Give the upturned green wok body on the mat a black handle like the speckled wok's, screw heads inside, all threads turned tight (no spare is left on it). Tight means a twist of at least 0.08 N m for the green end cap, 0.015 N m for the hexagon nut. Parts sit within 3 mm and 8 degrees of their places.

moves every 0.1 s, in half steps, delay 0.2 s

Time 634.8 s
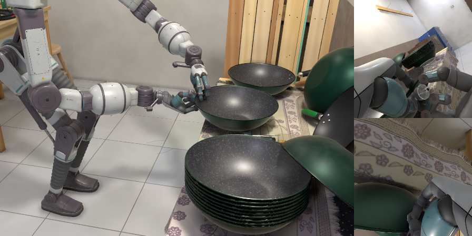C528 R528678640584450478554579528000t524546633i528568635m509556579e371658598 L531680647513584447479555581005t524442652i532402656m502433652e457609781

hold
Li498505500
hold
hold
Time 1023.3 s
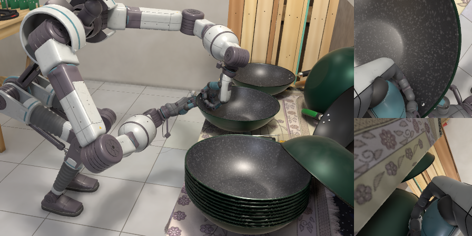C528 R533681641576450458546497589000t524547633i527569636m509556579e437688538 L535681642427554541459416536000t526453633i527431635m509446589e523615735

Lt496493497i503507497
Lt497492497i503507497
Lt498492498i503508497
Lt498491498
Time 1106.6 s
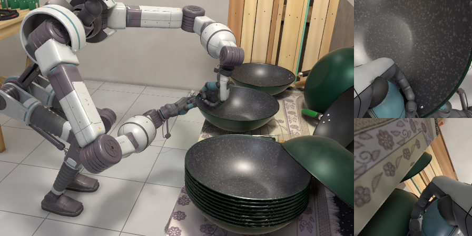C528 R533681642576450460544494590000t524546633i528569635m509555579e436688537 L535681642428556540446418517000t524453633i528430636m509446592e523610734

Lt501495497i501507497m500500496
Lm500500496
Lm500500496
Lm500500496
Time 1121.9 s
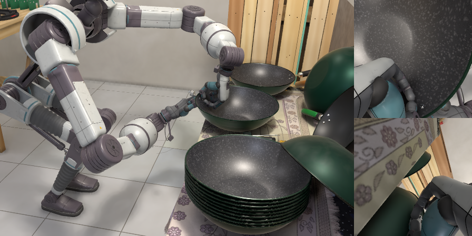C528 R532681642572442461543493590000t524546633i528568636m509555581e437688538 L534681643428556540446418517000t525454633i527431635m509444579e523611734

hold
hold
Rt500501499i500499499m500500501
Rt500496500i501504500m500500503
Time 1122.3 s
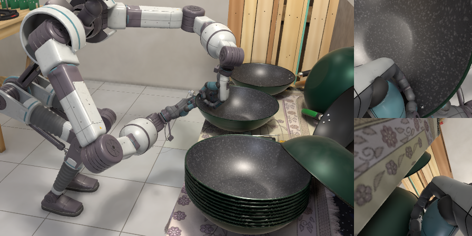C528 R532681642572442461543493590000t524546633i528568636m509555581e437688538 L534681643428556540446418517000t525454633i527431635m509444579e523611734

Rt498495500m500500504
Rt495497500i504503500m500500504
Rt491501500i507499500m500500503
Rt491505500i509496500m500500502
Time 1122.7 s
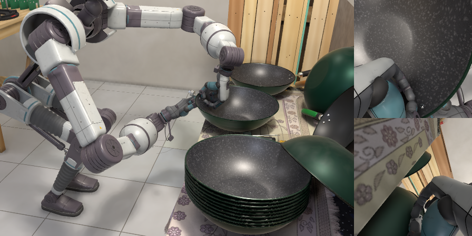C528 R532681642572442461543493590001t522542633i529571635m509555585e437688537 L534681643428556540446418517000t525454633i527431635m509444579e523611734

Rt494506500i506495500m500500502
Rt498506500i502495500m500500502
Rt502506500i497495500
Rt505506499i495494499
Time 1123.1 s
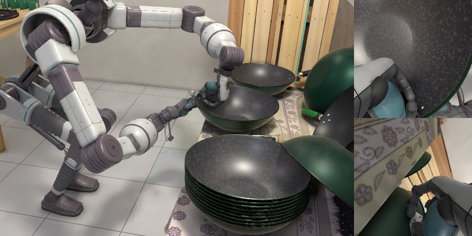C528 R532681642572442461543493590000t514548633i537566635m509554588e437688538 L534681643428556540446418517000t525453633i527431635m509444579e523611734

Rt505504499i496496499m500500501
Rt505502499i498498499
Ri498498499
Rt506502498i497499498m500500501
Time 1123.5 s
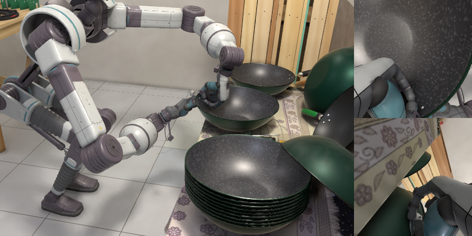C528 R532681642572442461543493590000t516550633i534564636m509554589e437688538 L534681643428556540446418517000t526453633i528431635m509444579e523611734

Rt507502498
Rt508502498i496498498
Rt508503498i496497498 Lt500497499i501505497
Rt507503498i497497498
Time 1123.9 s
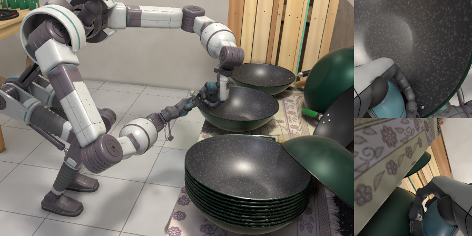C528 R532681642572442461543493590000t519547634i531567636m509554590e437688538 L534681643428556540446418517000t526453632i527431635m509444579e523611734

Rt506504498
Rt502499499i499501499
Rt501497499i500504500
Rt500496499i500505500
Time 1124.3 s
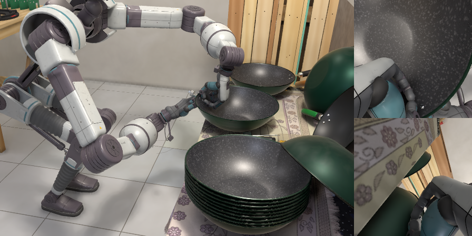C528 R532681642572442461543493590000t526545634i527568636m509554590e437688538 L534681643428556540446418517000t525453633i528431635m509444579e523611734

Rt497497500i502504501
Rt492500500i506501500
Rt488504500i509497500
Rt489506500i508495500
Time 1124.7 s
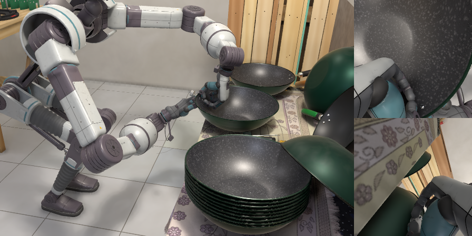C528 R532681642572442461543493590001t523542633i530572635m509554590e437688538 L534681643428556540446418517000t525453633i528431635m509444579e523611734

Rt495506500i504495500
Rt500506500i499495500
Rt505506499i496494499
Rt506504499
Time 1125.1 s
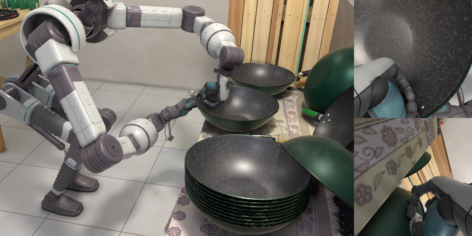C528 R532681642572442461543493590000t514548633i537566635m509554590e437688538 L534681643428556540446418517000t525453633i528431635m509444579e523611734

hold
Rt505502499i498499499
Rt506502499i497499499
Rt507502498i497499498
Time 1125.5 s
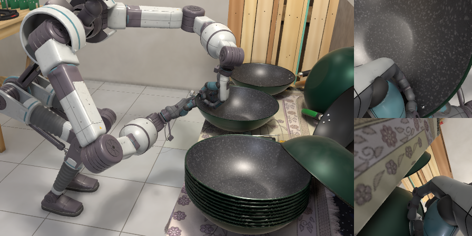C528 R532680642572442461543493590000t516549633i534564636m509554590e437688538 L534681643428556540446418517000t525453633i528431635m509444579e523611734

Rt507502498i496499498
Rt507503498i496498498
Rt508504498
hold
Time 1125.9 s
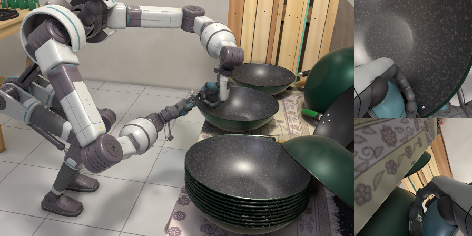C528 R532681642572442461543493590000t522546634i529567636m509554590e437688537 L534681643428556540446418517000t525453633i528431635m509444579e523611734

hold
Rt502502498i500499499
Rt500498499i499503500
Rt500496499i499506500
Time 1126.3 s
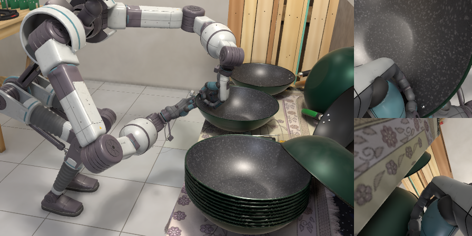C528 R532681642572442461543493590000t526545634i528568636m509554590e437688537 L534681643428556540446418517000t525453633i528431635m509444579e523611734

hold
Rt499497500
Rt498499500i501502500
hold
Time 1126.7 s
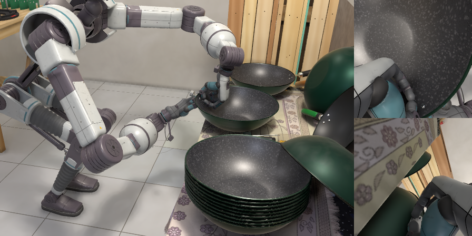C528 R532681642572442461543493590002t525541633i527573635m509554590e437688537 L534681643428556540446418517000t525453633i528431635m509444579e523611734

Rt501500500i499500500
Rt501500500i499501500m500500502
Rt500501500i499502500m500500503
hold
R500500498503500505500
R497500496507500513500i500502501
R495500495507500513500
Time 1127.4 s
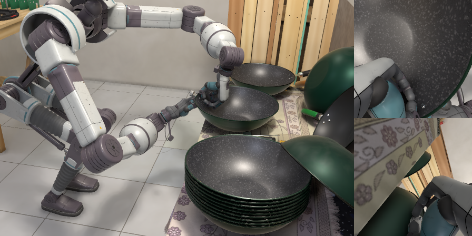C528 R533681641574445460543493590002t524542633i527575635m509554593e437688537 L534681643428556540446418517000t525453633i528431635m509444579e523611734

Ri500500501
Ri500499500
hold
hold
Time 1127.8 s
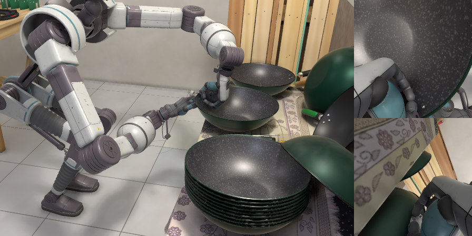C528 R532681641576449459543493590003t524542633i527575636m509554593e435688537 L534681643428556540446418517000t525453633i528431635m509444579e523611734

Rt500504500i500496499
Rt500505500i501495500
Ri501495500
Rt500503500i501495500
Rt500503500i500495500
Rt500499500i500499500
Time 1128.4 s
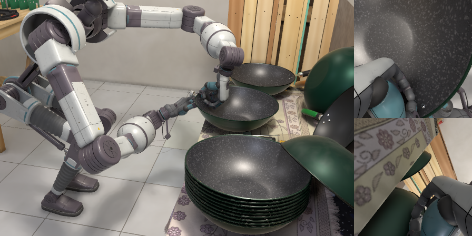C528 R532681641576449459543493590000t524546633i528570636m509554593e435688537 L534681643428556540446418517000t525453633i528431635m509444579e523611734

Rt500501498i500498498m500500499
Rt501504497i501496497m500500496
Rt501505497i501494496 L500500500
Ri501494497m500500496
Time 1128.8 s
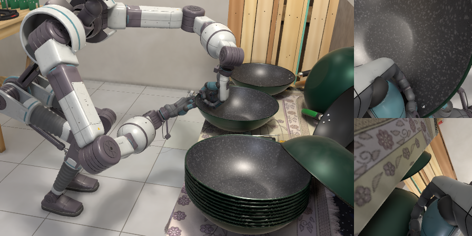C528 R532681641576449459543493590000t524546633i527569636m509555592e435688537 L534681643428556540446418517000t525453633i528431635m509444579e523611734

Rt501506498m500500496
Rm500500496
Rm500500496 Lt499497499
Rm500500496 Lt499499500i500502499
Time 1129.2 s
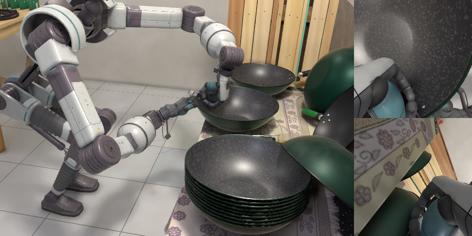C528 R532681641576449459543493590000t524546633i527569636m509555587e435688537 L534681643428556540446418517000t525453633i528431635m509444579e523611734

Lt501500500i500499500
Rm500500496 Lt501501500
hold
Lt500502500i500498500m500500502
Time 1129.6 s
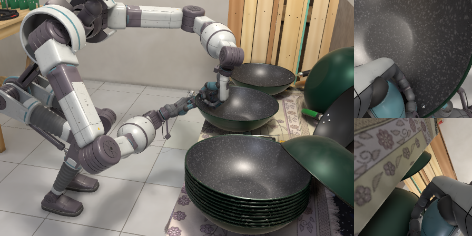C528 R532681641576449459543493590000t524546633i527569636m509555582e435688537 L534681643428556540446418517000t525453633i528431635m509444579e523611734

Rt501506497m500501498 Lt499501500i499497500m500501507
Lt499501500
Lm500500507
L500500500507496496500m499500507
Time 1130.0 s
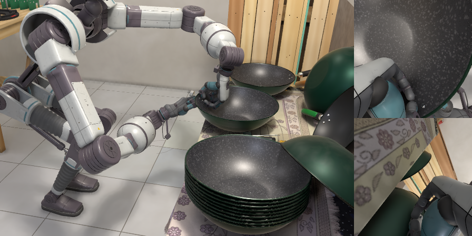C528 R532681641576449459543493590000t524546633i527569636m509556579e435688537 L534681643428556540446418517000t525455633i527428635m509445584e523611734

L498500498517488493500m499500506
L497500496524484489500m500500503
L497498496526482487500m500500502e509470465
L497498496526482487500i500500501e511452461
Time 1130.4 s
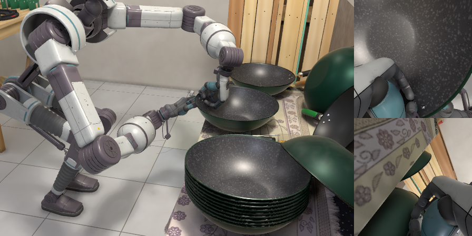C528 R532681641576449459543493590000t524546633i527569636m509556578e435688537 L534681643427556540441420504000t525455633i527428635m508445591e524609731

L498498498524484487500e510444457
L498500498518488490500e506458468
hold
hold
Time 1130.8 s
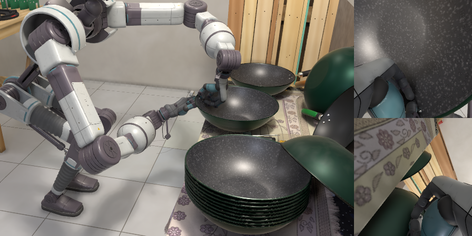C528 R532681641576449459544493590000t524546633i527569636m509556578e435688537 L534681642428555541435426485000t525455633i527428635m508446592e526599723

Lm500500501
L500500500501498504500t499497500i500504500
L500502500502498508500t499496500i500505500
hold
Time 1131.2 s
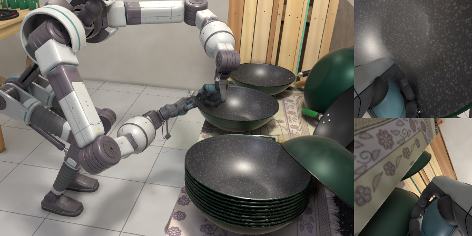C528 R532681641576449459543493590000t524546633i527569636m509556578e435688537 L534680642427555541435426482000t524455633i527429635m508446593e526599722

L498500500498500502500t500501500i500501500
L498500500487508507500t501498499i500502499m500500499
L498502500476516513500t501497498i501504497m500500496
L498502500470518514500t501495498i501505497
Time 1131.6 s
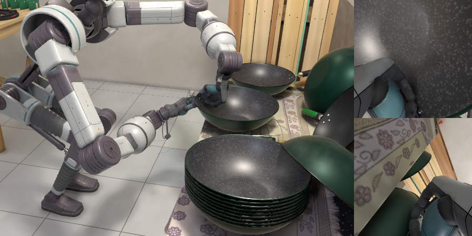C528 R532681641576449459543493590000t524546633i527569636m509556578e435688537 L534681642425553541438423486000t524453633i527431636m508446593e526600723

L498502500470520514500i501505497m500500496e491516538
L500500500471520516500i501505498m500500496
L500500498469520516500i501505498m500500496
L500500500469520516500t500498499m500500496
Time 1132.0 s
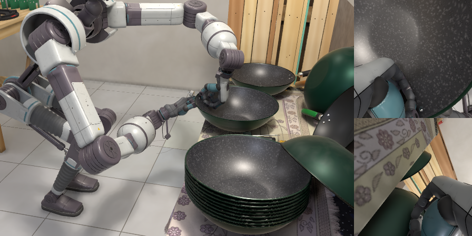C528 R532681641576449459543493590000t524546633i527569636m509556578e435688537 L534681642426553540445417509000t525449631i527432635m509445588e525604730

L498500500469518516500t500500501i500503499m500500496
L498500500470518514500t500500501
L498500500472518514500t500501500m500500499e492522520
L498500500482512510500t500501500i500502499
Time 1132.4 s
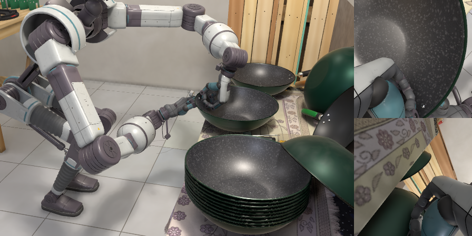C528 R532681641576449459543493590000t524546633i527569636m509556578e435688537 L534681642425553539459416535000t524450632i527432635m509445583e523611736

Lm500500502
Lt500499500i500503499
hold
hold
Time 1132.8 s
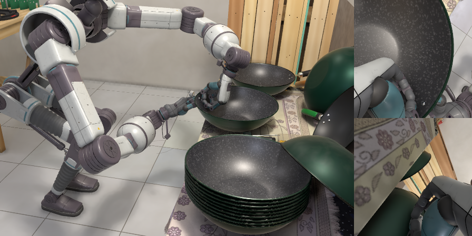C528 R532681641576449459543493590000t524546633i527569636m509556578e435688537 L534682642425553539466418547000t524451632i527432635m509445583e522613737

Lt500501500i500501499m500500502
Lt500505501i500496500m500500506
Lt500508501i499493500m500500507
Li499493500m500500507
R502498500 Lt500506501m500500503
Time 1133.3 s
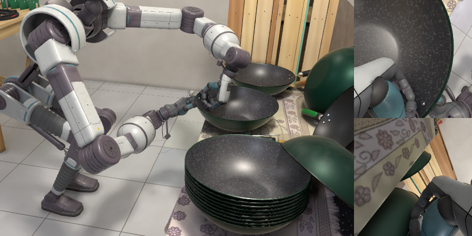C528 R532681641576449459543493590000t524546633i527569636m509556578e435688537 L534681642425553539466418546000t524455633i527428635m509446590e522613738

Lt500502500m500500502
L500500500i500498501
L500500500502498500500
L502498500513492493500
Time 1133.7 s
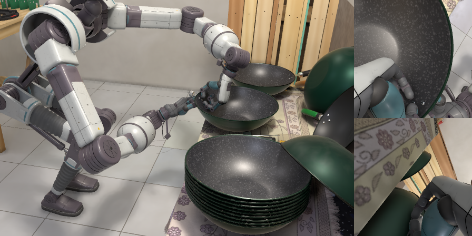C528 R532681641576449459543493590000t524546633i527569636m509556578e435688537 L534681642425553538466418546003t524459633i527425635m509446593e522612738

L502498500524484487500i499498501
L500498500530482486500i499499501
L498498500530482486500i500501500e509468474
L500500498529482484500
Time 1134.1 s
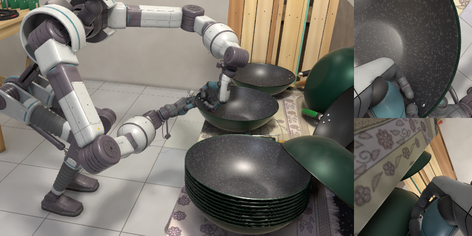C528 R532681641576449459543493590000t524546633i527569636m509556578e435688537 L534681642425553539455415527003t524459633i526424636m509446593e523609735

L500498500529480484500
L500500500529480484500
L498498500530482486500
L498498500532482485500
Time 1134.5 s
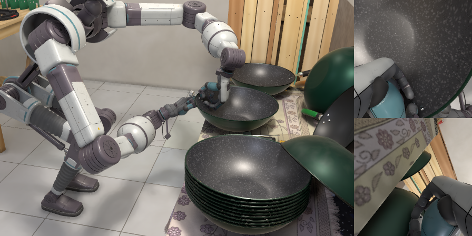C528 R532681641576449459543493590000t524546633i527569636m509556578e435688537 L534681642425553539442418501003t524459633i527425636m509446593e525603729

L498500500530482486500e507476462
L500500500516490491500
L500500500505498497500
hold
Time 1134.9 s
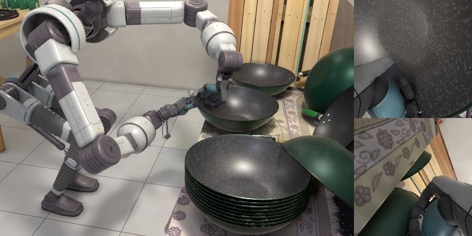C528 R532681641576449459543493590000t524546633i527569636m509556578e435688537 L534680642425553540437425482003t524459633i527425635m509446593e526599722

hold
hold
R502498498
hold
hold
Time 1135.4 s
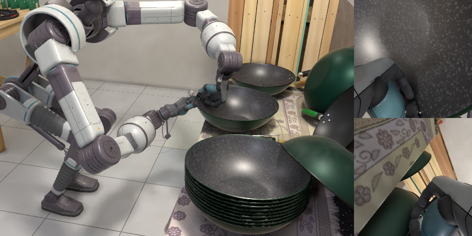C528 R532681641576449459543493590000t524546633i527569636m509556578e435688537 L534680642425553541437425481003t524459633i527425635m509446593e526599722

L498500498495506495500t500499500i500501500
L496500499488510492500t500495500i500505500
R502498500
Li501505500
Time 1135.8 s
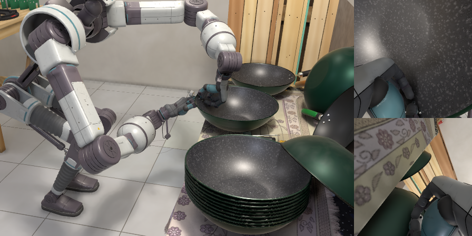C528 R532681641576449459543493590000t524546633i527569636m509556578e435688537 L534681642428555541435426485002t524458633i527426635m509446593e526599724

Lt500497500i501505500
Lt500497500i500499500
Lt500501500i500501500
Lt500499499i500503498m500500499
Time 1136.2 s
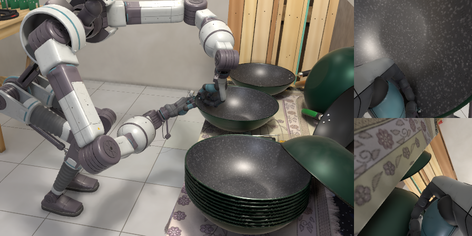C528 R532681641576449459543493590000t524546633i527569636m509556578e435688537 L534681642429557541434426488000t524454633i527430636m509446593e526598724

Lt501498498i501505497m500501496
Lt501497498i501506497
Lt501496498m500500496
R502500500 Lm500500496
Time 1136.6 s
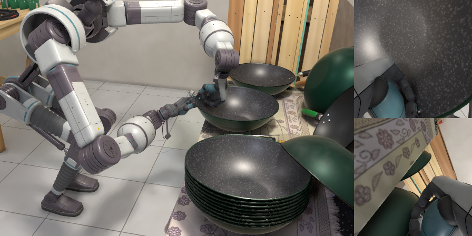C528 R532681641576449459543493590000t524546633i527569636m509556578e435688537 L533681642429557541434426488000t524454633i527430635m509446590e526599724

L498500500498502500500m500500496
L500500500489508504500m500500496
L500500500480514510500m500500496
L500502500474516513500
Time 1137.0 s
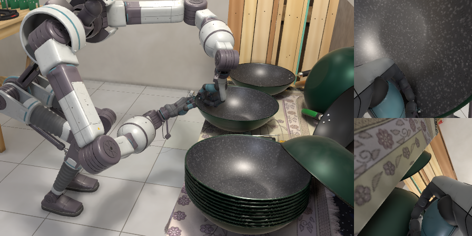C528 R532681641576449459543493590000t524546633i527569636m509556578e435688537 L533681642429558541434425492000t524454633i527431636m509446585e526599726

L500502500474516513500m500500496
L498500500474516513500
L498500500474516513500e493516528
Re507496496 L500502500474516513500m500499498
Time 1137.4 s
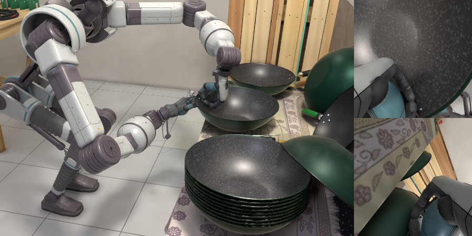C528 R532681641576449459543493590000t524546633i527569636m509556578e435688537 L534681642429558539441420512000t524454633i527431636m509446581e524604733

L500500500474516513500
L500502500474516513500
L498502500476516513500
L498500500485510507500
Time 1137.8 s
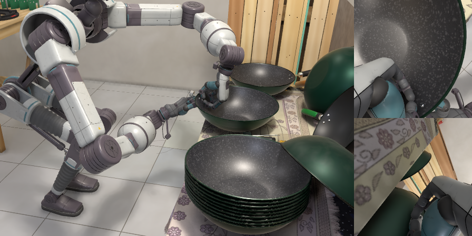C528 R532681641576449459543493590000t524546633i527569636m509556578e436688536 L534681642427558537454419537000t524454633i527431636m509445579e522608738

hold
hold
L500500500500500500500
hold
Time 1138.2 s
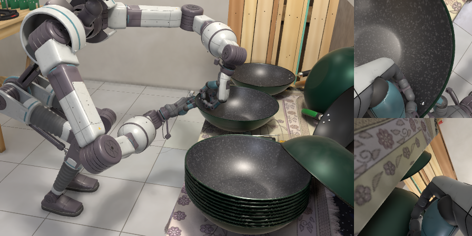C528 R532681641576449459543493590000t524546633i527569636m509556578e436688536 L534681641427558536458421545000t524454633i527431636m509445579e522610740

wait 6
Lm500499500
Lt500498499i500502499
Lt500501500i500499500m500501500
Lm500501500
Li500499500
